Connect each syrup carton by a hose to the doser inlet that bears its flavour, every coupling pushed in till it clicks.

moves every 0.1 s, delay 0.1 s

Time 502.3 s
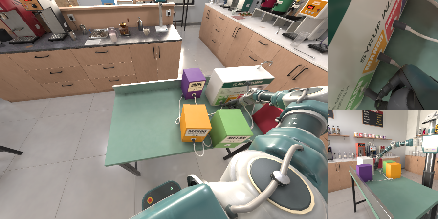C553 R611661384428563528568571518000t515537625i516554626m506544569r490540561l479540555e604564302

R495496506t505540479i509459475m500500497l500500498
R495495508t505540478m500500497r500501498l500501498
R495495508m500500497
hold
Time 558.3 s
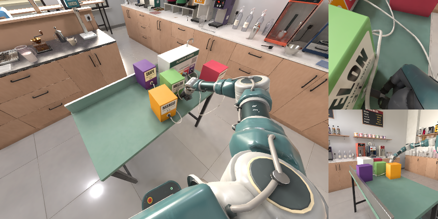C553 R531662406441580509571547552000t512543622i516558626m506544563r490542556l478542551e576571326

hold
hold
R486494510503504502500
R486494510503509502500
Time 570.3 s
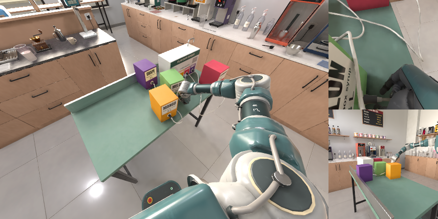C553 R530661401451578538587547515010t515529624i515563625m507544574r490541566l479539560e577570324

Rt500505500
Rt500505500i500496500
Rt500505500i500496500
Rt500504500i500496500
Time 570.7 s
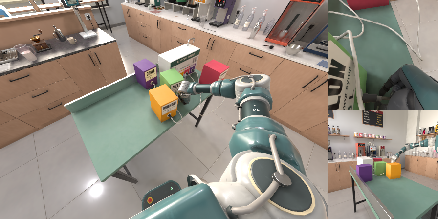C553 R530661401451579537587547515003t515534624i516560625m507544574r490541566l479539560e577570324

Rt500501500i500496500
Rt501508498i501493498
R499500499t502518494i503483494m500500497r500500498l500500497
Rt503524491i504478490r500500497l501500497
Rt502519493i503482493m500500497
Rt503522491i504479490m500500497r500500497l501501497
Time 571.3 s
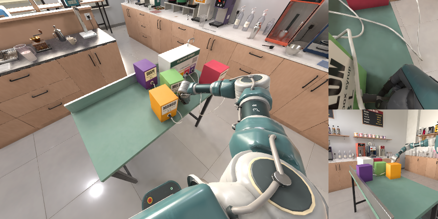C553 R530661401451579537587547515000t515538624i516556625m507544572r490541564l479539558e577570325

Rt503525489i504475488m500500497r500500497
Rt503518493i504482493m500500497
Rt503522491i504479490m500500497r500500497l500500498
Rt503525489i503475488m500500497l500500498
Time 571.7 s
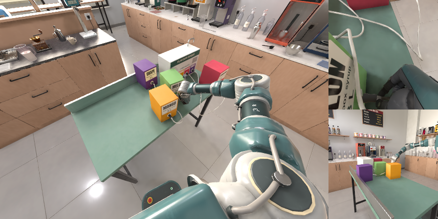C553 R530661401451579537587547515000t515538624i517556626m507544568r490541560l479540555e577570325

Rt503528487i501471485m500500497r500501497
R498498499t503522490i502477489m500500497l500501498
R497498499t503520492i502479491r499501498
R494497501t503518493i502481492m500501498r499501498
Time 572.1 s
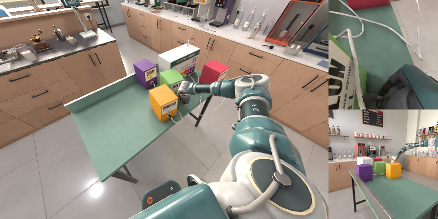C553 R530661401451579537587547515000t514539624i517556626m507544565r490541558l479540552e577570325

R490496505t503520492i502479491l500501499
R487496510t504524490i503474488r500501499
R484496512t506528487i506470485
R484496512t509530485i507466481r500501500
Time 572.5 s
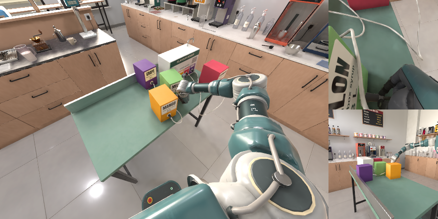C553 R528661403452579537587547514000t510541623i516558626m507545563r490542556l478542551e574570326

Rt510532483i508461478
Rt511534480i510458474
Rt511534480
hold
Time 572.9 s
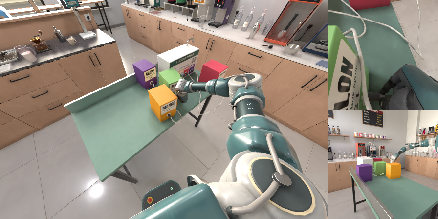C553 R526661404452580537588546513000t509544622i515560626m507545563r490543556l478542551e571571328

R488496509
R486496512
R485496513
R486496513
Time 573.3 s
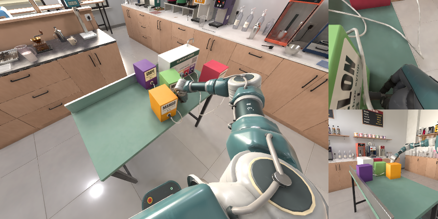C553 R525661405453580537588546513000t509547621i515562626m507545563r490543556l478542551e571571329

hold
hold
R486497512503496502500
R485497512503493502500
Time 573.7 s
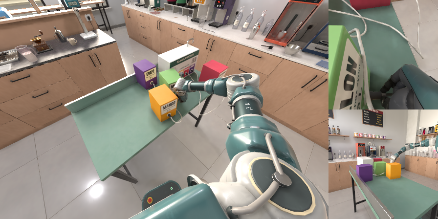C552 R525660405453580536588546512000t508548620i515564627m507545563r490543556l478542551e570571330

R484497511503490502500
R482497511503489502500
R481497510503488502500
R480497510503488503500
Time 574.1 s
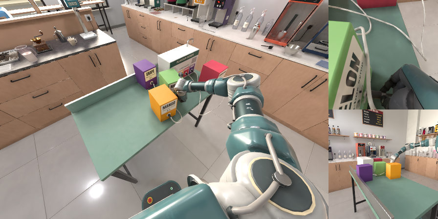C552 R524660405451581532587545520000t509548620i515564627m507545563r490543556l478542551e570571329

R479497510503488503500
R479497510502489503500
R479497511502490503500
R480497511503491503500
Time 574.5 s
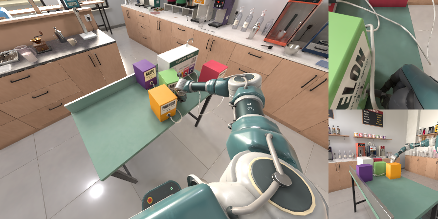C552 R522661404447581526584545530000t510548621i515565627m507545563r490543556l478542551e570571329

hold
hold
hold
hold
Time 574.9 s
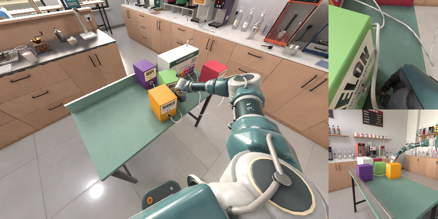C552 R520661404446581523582545534000t511548621i515565627m507545563r490543556l478542551e571571329

hold
R488497513503497503500
hold
hold
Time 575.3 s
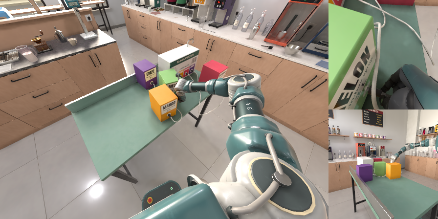C552 R520661404446581522582546534000t511548621i515565627m507545563r490543556l478542551e571571330

R488496512
R487494510e499496501
R487494509e499495501
hold
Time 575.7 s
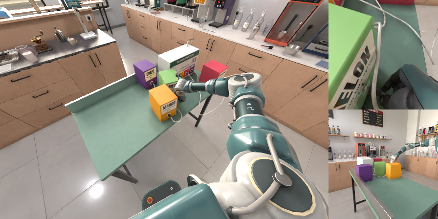C552 R520661403445581522582546534000t512548621i515565627m507545563r490543556l478542551e571571329

hold
hold
R486493510
R485492510
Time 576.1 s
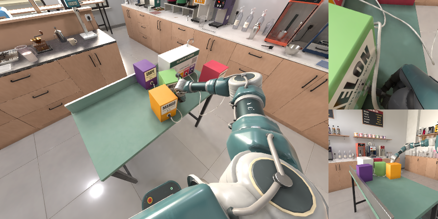C553 R520661402445581522582546535000t512548621i515565627m507545563r490543556l478542551e571570329

hold
R486492510
hold
hold
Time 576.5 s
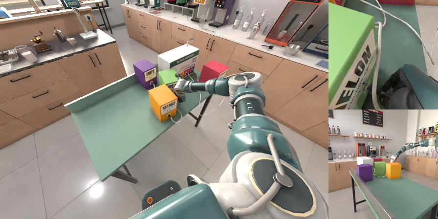C553 R519660402445581522582546535000t512550620i514567627m507545563r490543556l478542551e571570328

R485492511t508527483i511450473
R483491512
hold
hold
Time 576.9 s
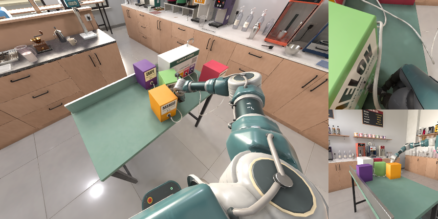C553 R518660403445581522582546535000t514551620i514568627m507545563r490543556l478542551e570570329

hold
R492495506
R496497502
R499499498
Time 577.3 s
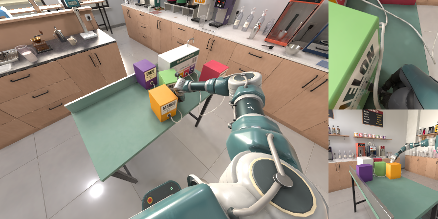C553 R518660402445580522581546535000t514551620i514568627m507545563r490543556l478542551e571570328

R501500495
R500500495
hold
hold
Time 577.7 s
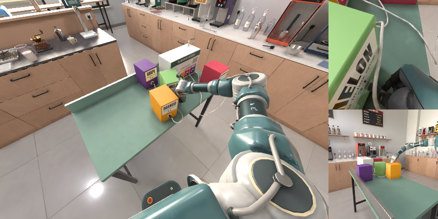C553 R520660400444579523580547537000t515551620i514567627m507545563r490543556l478542551e575570326

Rt504521487i509454478m500500501l500500501
R499499498t502502497i505473490m500499505r500498503
Rt500478504i501497498m500499508r500499505l501498504
Rt499471504i500508499m499499509r500498506l501497507
